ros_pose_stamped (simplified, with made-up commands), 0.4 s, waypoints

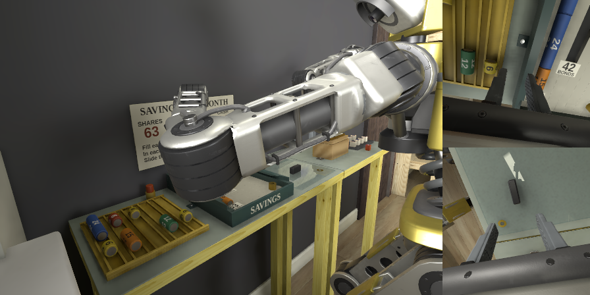R 336 -127 914, 0 0 -100, 100 -10 0, 61. L 402 305 889, 7 -2 -100, -12 -99 1, 30. Base. Camera -47 671 1125, 68 -69 -25, -72 -69 -5
right_pose: {position: {x: 0.3357, y: -0.1267, z: 0.9138}, orientation: {x: -0.741, y: -0.672, z: 0.001, w: 0.002}}
right_gripper: {position: 0.0610}
left_pose: {position: {x: 0.4018, y: 0.3055, z: 0.8890}, orientation: {x: 0.998, y: -0.060, z: 0.037, w: 0.006}}
left_gripper: {position: 0.0301}
base: {forward: 0.0000, left: 0.0000, turn_left: 0.000}

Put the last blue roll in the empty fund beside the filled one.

right_pose: {position: {x: 0.3359, y: -0.1266, z: 0.9140}, orientation: {x: -0.741, y: -0.672, z: 0.001, w: 0.002}}
left_pose: {position: {x: 0.4490, y: 0.4005, z: 0.8875}, orientation: {x: 0.998, y: -0.056, z: 0.040, w: 0.004}}
left_gripper: {position: 0.0331}
base: {forward: -0.0002, left: 0.0000, turn_left: 0.000}
